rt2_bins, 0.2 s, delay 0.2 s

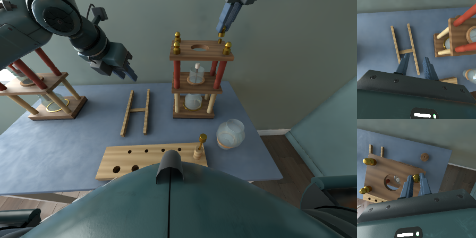R 575 -174 329, 31 15 -94, 44 -90 0, 18. L 478 146 220, 47 -18 -86, -34 -94 0, 36. Base. Head -3 50. Camera 106 -4 431, 64 -3 -77, -5 -100 0

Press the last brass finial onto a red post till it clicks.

0 128 128 124 128 128 128 236 128 128 128 128 128 128 172 128 128 128 128 128
